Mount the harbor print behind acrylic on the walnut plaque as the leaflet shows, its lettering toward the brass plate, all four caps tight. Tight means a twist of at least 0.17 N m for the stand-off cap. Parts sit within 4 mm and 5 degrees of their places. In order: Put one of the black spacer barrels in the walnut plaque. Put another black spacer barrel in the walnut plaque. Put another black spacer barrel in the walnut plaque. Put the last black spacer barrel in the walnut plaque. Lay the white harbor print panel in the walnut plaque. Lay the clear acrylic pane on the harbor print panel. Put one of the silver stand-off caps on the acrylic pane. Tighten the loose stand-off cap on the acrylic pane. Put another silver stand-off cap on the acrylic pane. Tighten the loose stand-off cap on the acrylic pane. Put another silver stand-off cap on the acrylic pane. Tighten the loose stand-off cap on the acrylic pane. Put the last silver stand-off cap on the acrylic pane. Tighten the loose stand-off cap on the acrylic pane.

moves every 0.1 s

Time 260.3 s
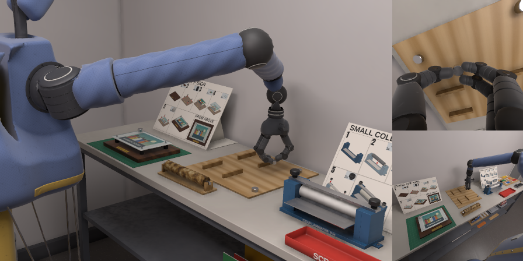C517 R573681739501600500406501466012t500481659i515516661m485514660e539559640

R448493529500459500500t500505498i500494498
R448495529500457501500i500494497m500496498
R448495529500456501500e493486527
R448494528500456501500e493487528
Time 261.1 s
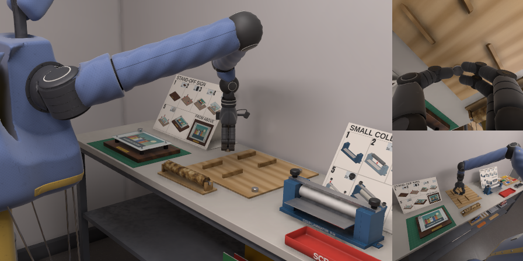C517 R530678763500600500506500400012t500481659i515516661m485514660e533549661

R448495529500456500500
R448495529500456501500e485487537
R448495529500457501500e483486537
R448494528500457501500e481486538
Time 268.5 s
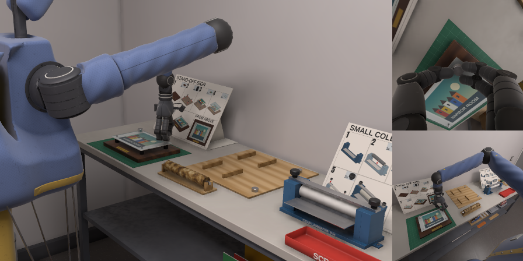C517 R468682803500600500464500407012t500481659i515516660m485514660e515559711

R498500500500551500500
R498500500500550500500e504518501
R498500501500550500500
R498500501500551500500
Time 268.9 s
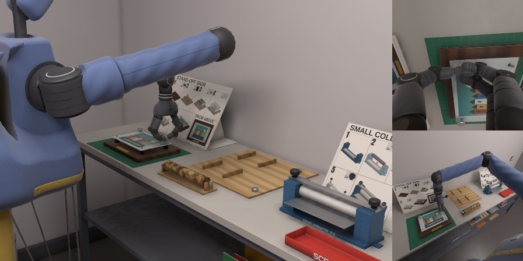C517 R468682803500600500410500456012t500481659i515516660m485514660e517566711

R498500501500551500500e503517501
R498500501500551500500
R498500501500551500500
R498500501500550500500e502511500
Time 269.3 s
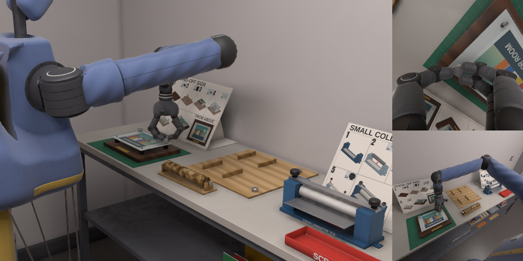C517 R468682802500600500402500520012t500481659i515516660m485514660e519573710

R498500501500547500500e498494501
R498500501500545500500
R498500501500545500500e502507499
R499500501500545500500
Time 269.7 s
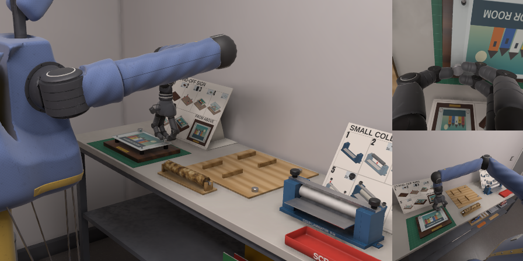C517 R468682802500600500443500582012t500480659i515516660m485514660e519572710

R499500500500545500500e498496502
R498500500500547500500e499494500
R498500501500549500500
R498500500500549500500e503514499
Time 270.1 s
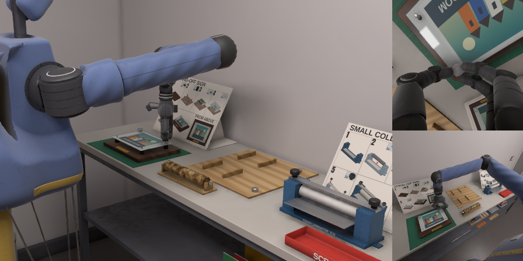C517 R468682802499600500510501600012t500480659i515516660m485514660e519573710

R498500500500547499500
R498500501500543499500t500505498i500494498e499497501
R498500501500529500500t500502499i500498499m500499499e497483500
R498500501500512500500t500499500i500501500m500501500e496483501
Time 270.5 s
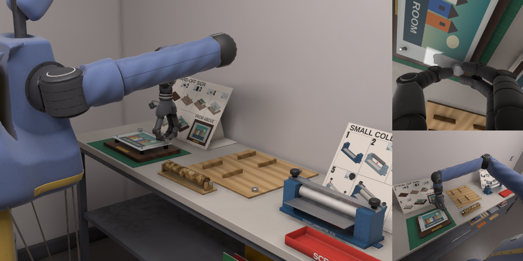C517 R468682802499600500557501582012t500480659i515516660m485514660e519571710

Rt500498500i500502500m500502500e497488501
R499500500500497500500t500496500i500504500m500504500e497489501
R499499500500480500500t500495500i500505500m500505500e497489501
R499498500501461500500t500495501i500505500m500507500
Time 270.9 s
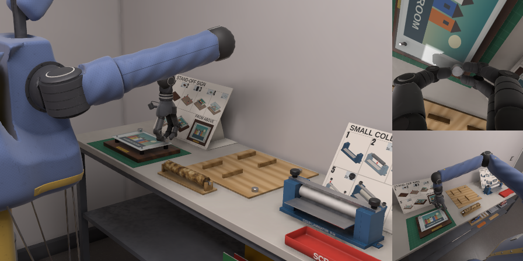C517 R468682802500600500541501591021t500476658i515520660m485518660e517566711

R499498500501451500500t500498500e495485501
R499499500500450500500t500501500
R499498500500449500500
R499499500500450500500e494484502
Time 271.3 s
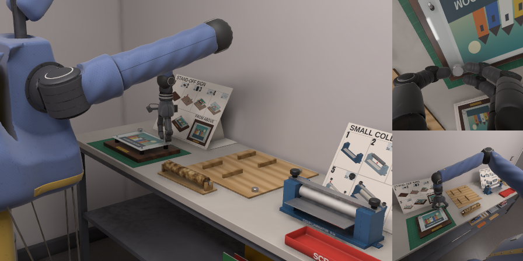C517 R468682802500600500468500595024t500476659i515522660m485522660e515559711

R499499500500450500500
R499499500500452500500
R499498501500455500500
R499498501500456500500
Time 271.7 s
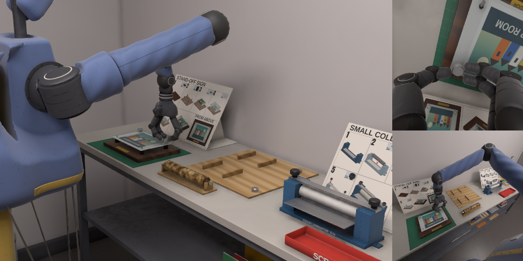C517 R468682803500600500415500552024t500476659i515522660m485522660e512552712

R499499500500454500500
R498499500500452500500
R498498501500450500500
R498498501500450500500
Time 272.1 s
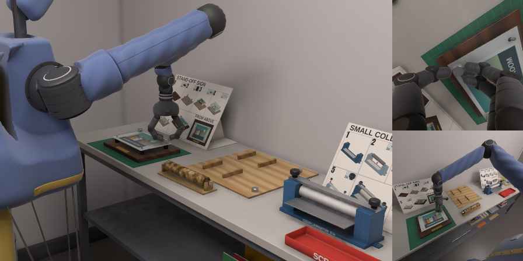C517 R468682803500600500401500484024t500476659i515522660m485522660e509547714

R499498501500449500500e489483504
R498499500500449500500
R498499501500448500500e487482505
R497499500500447501500
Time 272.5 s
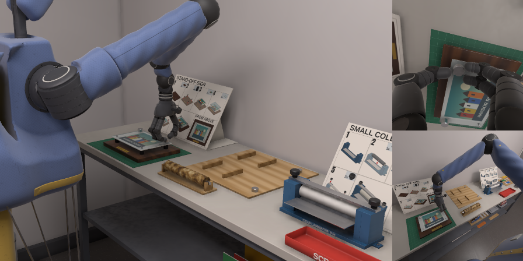C517 R468682803500600500440500420024t500476659i515522660m485522660e503539716

R498498500501448501500e486482504
R498499500501448500500
R498498500500447500500
R498498500500447500500e483483507
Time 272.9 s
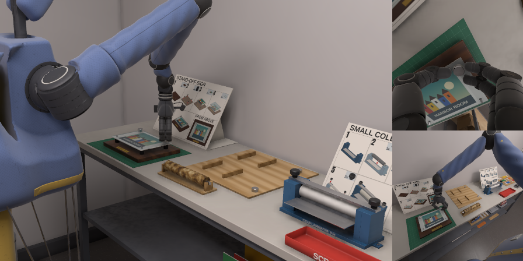C517 R467682803500600500513500401024t500476659i515522660m485522660e496531718

R498499500500447500500
R498498499501448500500
R498499498500448501500e481485506
R499498498500447500500
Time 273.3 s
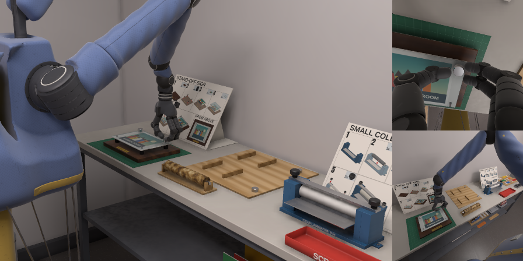C517 R467682802500600500579500438024t500476659i515522660m485522660e488523720

R498499499500447500500
R498498500500448500500
R499499499500448500500t500506500i500495500m500495500e478487509
R500498499500447501500
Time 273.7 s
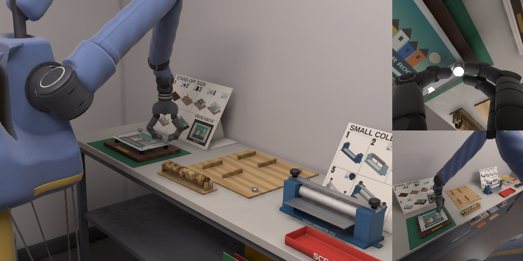C517 R467682802500600500599500512019t500479659i515521660m485520660e478516723

R499498499500451501500i500495500m500495500e477489509
R499498500501469500500t500503500i500495500m500495500
Rt500498500i500495500m500495500
Ri500495500m500500499
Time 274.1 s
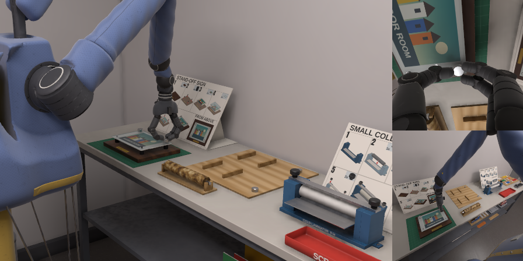C517 R467682802500600500588500547013t500481659i515516661m485516661e471512725

Ri500494499m500500499
Ri500494499
Ri500493499
Rt500501500i500498499
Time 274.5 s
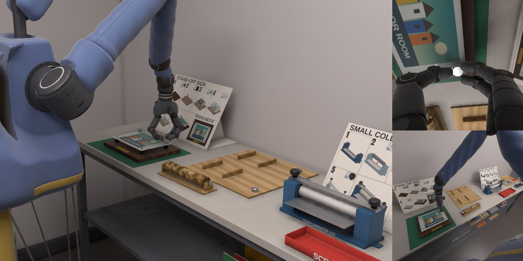C517 R468682802500600501588500547014t500479659i515514662m485517660e471512725

Rt500504499i500497497m500498499
Ri500496497m500497499
Rt500504499m500496499
Rt500504498i500495497
Ri500494497m500495498
Rt500505498
Rt500506497i500493496m500494497
R499500499499514500500
R499500499499535500500
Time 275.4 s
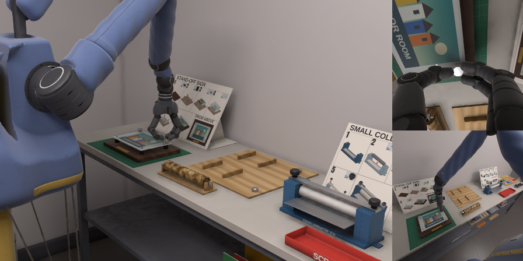C517 R467682802500600500591500541013t500481659i515514662m485517660e472512725

R499500499500550500500
R499500499500554500500
R499500499500554500500e525519494
R499500499500555499500
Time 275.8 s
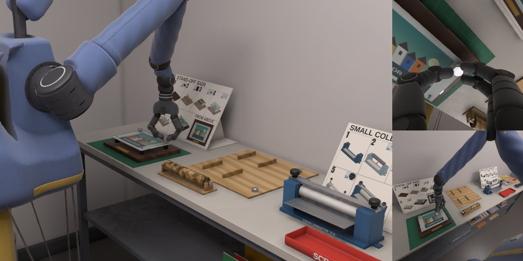C517 R468682803499600500598501478013t500481659i515514661m485517660e483519721

R499500499500555499500
R499500499500555500500
R499500499500555500500e522522495
R499500499499553500500
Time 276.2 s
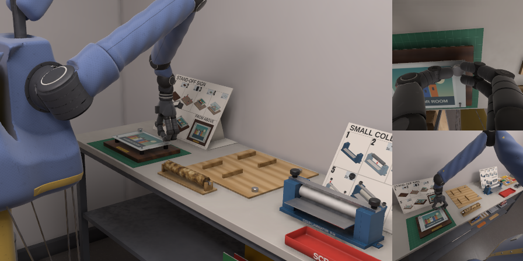C517 R468682803500600501544501410013t500480659i515514661m485517660e493526718

R499500499499553499500
R499500499499553500500e518522496
R499500499500552500500
R499500499500552500500
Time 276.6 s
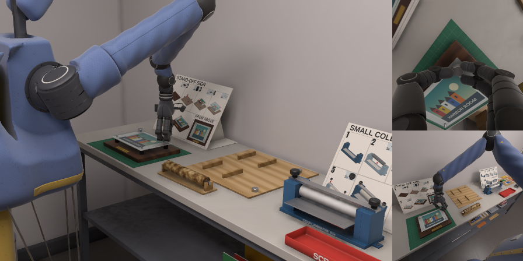C517 R468682802500600501469501405013t500480659i515514661m485517660e501534715

R499500499499552500500e514522498
R499500499499551500500
R499500499499551499500
R499500498500552500500e513522497
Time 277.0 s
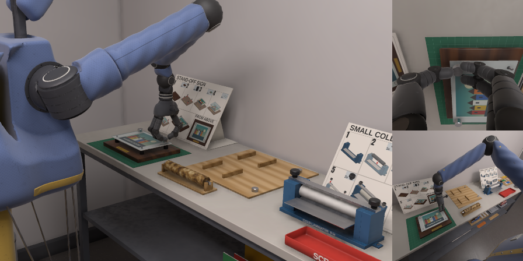C517 R468682802500600500413500452013t500480659i515514661m485517660e506543714

R499500498500552500500
R499500498500552500500
R499500498499551500500e509520499
R499500498499552500500
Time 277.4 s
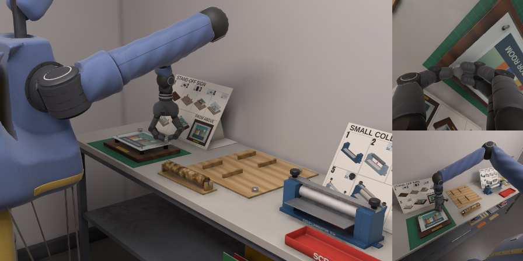C517 R468682802500600500403500525013t500481659i515514661m485517660e511550712

R498500498500552500500
R498500499500552500500e509521498
R498500499499551500500
R498500499499550500500e506519500
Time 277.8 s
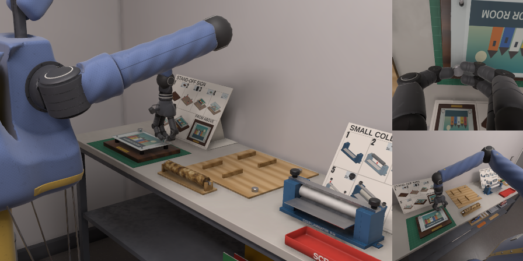C517 R468682802500600500447500585012t500481659i515514661m485518660e515558711

R498500499500550500500
R498500499500550499500e505519500
R498500499500549500500
R498500499500548500500i500495498e504514499
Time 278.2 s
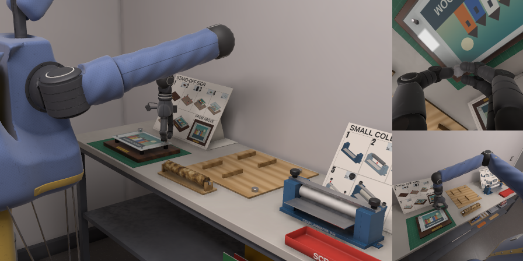C517 R468682802500600500517500599012t500481659i515514661m485518660e517565710

R499500499500532500500t500502499i500498499m500498499
R499500499499513500500t500499500i500501500m500501500e498497502
Rt500498500i500502500m500502500e496489502
R499500499500498500500t500496500i500504500m500504500
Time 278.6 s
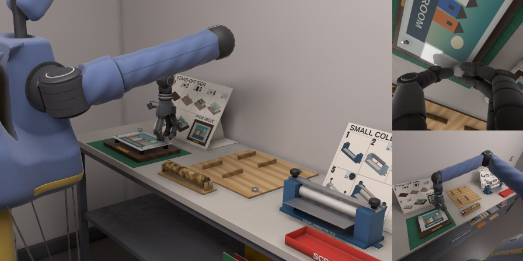C517 R467682802500600500544500590014t500481659i515515661m485519660e516564711

R499500499500481500500t500495500i500505500m500505500e496488501
R500500499500461500500i500509500m500503500
R500498500500452500500i500509499
R499498500500450500500i500504499e494485502
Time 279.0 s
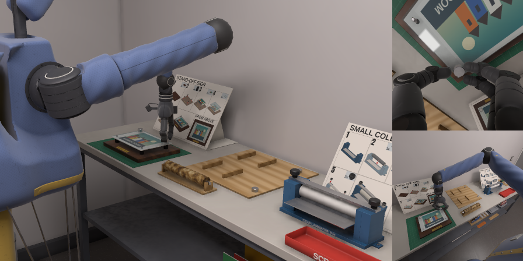C517 R468683801500600500499500600024t500476659i515523661m485523660e515558711

R499498500500450500500
R499499500500452500500i500498500
R500499500500456500500
R499499501500456500500
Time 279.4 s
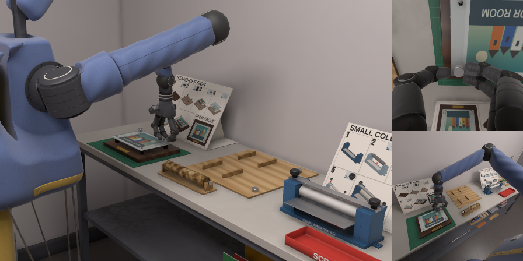C517 R468683802500600500435500576025t500475659i515523660m485523660e512552712

R500499501500453500500
R499498501500451500500
R499498500500449500500e491485503
R498498501500450500500
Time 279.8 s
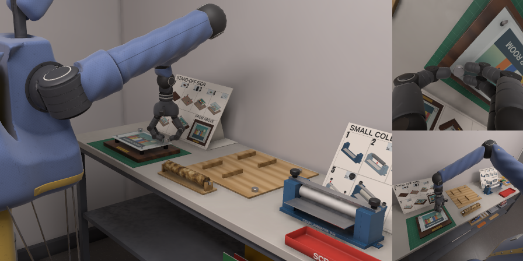C517 R468682802500600500401500515025t500475659i515522660m485523660e508546713

R498499501500450500500e489483504
R498499501500449500500
R498499501500449500500e487483505
R498499501500448501500
